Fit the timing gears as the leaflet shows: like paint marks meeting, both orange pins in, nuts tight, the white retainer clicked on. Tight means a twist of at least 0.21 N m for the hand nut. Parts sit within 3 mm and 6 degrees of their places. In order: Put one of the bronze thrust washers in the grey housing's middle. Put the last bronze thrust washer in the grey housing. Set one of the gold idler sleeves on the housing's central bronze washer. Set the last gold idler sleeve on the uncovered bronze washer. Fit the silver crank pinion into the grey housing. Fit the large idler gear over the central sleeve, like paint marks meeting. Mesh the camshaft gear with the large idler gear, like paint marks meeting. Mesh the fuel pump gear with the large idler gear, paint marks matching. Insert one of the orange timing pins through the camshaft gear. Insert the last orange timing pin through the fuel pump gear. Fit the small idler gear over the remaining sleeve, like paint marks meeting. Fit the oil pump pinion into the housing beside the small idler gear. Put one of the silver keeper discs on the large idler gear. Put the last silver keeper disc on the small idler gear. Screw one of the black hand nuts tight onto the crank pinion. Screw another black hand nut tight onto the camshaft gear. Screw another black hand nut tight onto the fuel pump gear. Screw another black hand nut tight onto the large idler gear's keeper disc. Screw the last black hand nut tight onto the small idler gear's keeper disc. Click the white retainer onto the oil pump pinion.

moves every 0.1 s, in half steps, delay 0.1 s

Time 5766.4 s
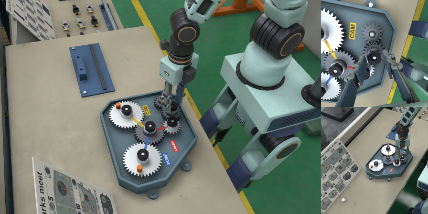C549 R524679410500600500572500570040e570534417

hold
hold
hold
R500500500500500500478
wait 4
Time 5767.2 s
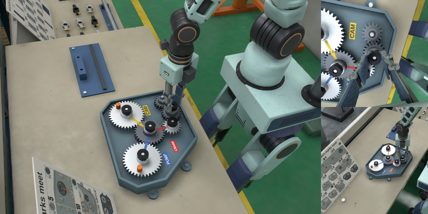C549 R524679410500600500572500570032e570534417

hold
hold
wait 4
R500500500500500500515
R500500500500500500509
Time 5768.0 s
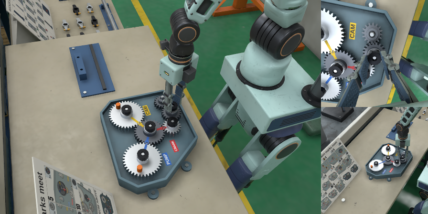C549 R524679410500600500572500570031e570534417

hold
hold
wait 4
R500500500500500500478
hold
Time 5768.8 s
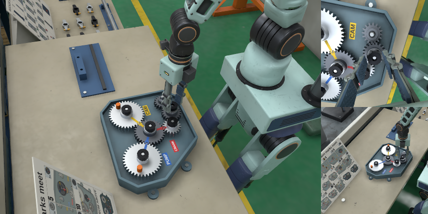C549 R524679410500600500572500570041e570534417

hold
hold
hold
hold
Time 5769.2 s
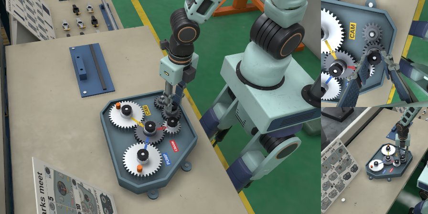C549 R524679410500600500572500570032e570534417

hold
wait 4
R500500500500500500515
R500500500500500500509
hold
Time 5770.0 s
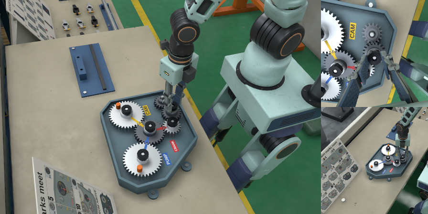C549 R524679410500600500572500570034e570534417

hold
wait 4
R500500500500500500478
hold
hold
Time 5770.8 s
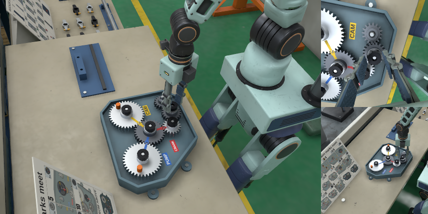C549 R524679410500600500572500570039e570534417

hold
hold
hold
hold
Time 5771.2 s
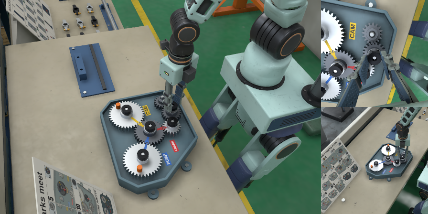C549 R524679410500600500572500570031e570534417

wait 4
R500500500500500500514
R500500500500500500509
hold
hold
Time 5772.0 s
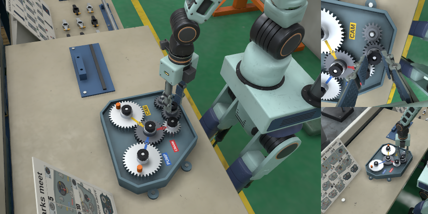C549 R524679410500600500572500570040e570534417

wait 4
R500500500500500500478
hold
hold
hold
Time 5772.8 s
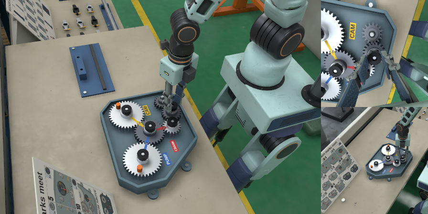C549 R524679410500600500572500570032e570534417

hold
hold
hold
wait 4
R500500500500500500514
